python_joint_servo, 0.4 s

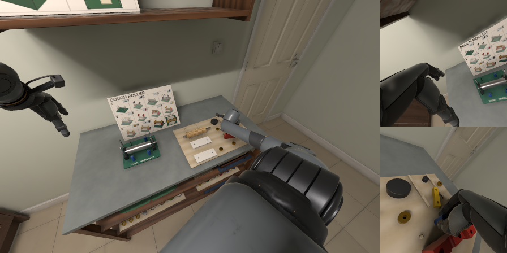R joints -11 56 -4 80 19 -64 89, 396 -688 49, 1 0 -100, 13 -99 0, 7, tips 17 34 123, 24 58 125, 6 57 124, -13 41 58. L joints 92 57 -67 92 -107 79 -124, 604 57 430, 0 0 -100, -100 0 0, 96, tips 17 13 122, 29 -106 123, 6 -107 125, -18 -107 121. Torso joints 755. Base. Head -41 45. Camera 111 -54 712, 53 -46 -71, -66 -75 0
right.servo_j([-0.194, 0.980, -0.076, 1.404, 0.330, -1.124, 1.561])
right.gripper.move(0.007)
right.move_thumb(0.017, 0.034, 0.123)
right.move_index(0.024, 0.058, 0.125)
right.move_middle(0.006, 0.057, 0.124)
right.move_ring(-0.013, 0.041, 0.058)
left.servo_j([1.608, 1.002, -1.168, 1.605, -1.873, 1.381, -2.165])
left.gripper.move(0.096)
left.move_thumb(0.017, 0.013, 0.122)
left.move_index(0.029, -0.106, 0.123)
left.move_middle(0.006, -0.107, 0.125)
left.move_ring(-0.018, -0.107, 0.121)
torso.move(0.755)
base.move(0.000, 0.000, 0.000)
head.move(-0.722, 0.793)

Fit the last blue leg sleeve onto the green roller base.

right.servo_j([-0.266, 1.060, 0.037, 1.557, 0.417, -1.240, 1.525])
right.gripper.move(0.000)
right.move_thumb(0.020, 0.056, 0.114)
right.move_index(0.024, 0.045, 0.120)
right.move_middle(0.006, 0.045, 0.119)
right.move_ring(-0.013, 0.041, 0.057)
left.servo_j([1.606, 1.002, -1.169, 1.607, -1.874, 1.380, -2.163])
torso.move(0.756)
head.move(-0.719, 0.793)
